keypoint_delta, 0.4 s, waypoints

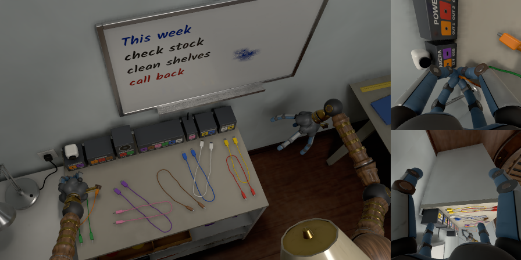R 530 1660 869, -50 87 -6, -52 -35 -77, 195, tips 0 -110 179, 109 0 179, 0 109 179, -109 0 179. L -496 1693 638, -25 63 73, 81 55 -19, 3, tips 0 17 177, 7 4 171, -3 -5 171, -17 -2 177. Base. Camera 1755, 4 88 47, 100 -4 0

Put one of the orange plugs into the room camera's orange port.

R500500500500501500501500500t500500500m500500500r500500500 L499503504495498500503503498t500486492i493496496m503507496r519511487 B500500500
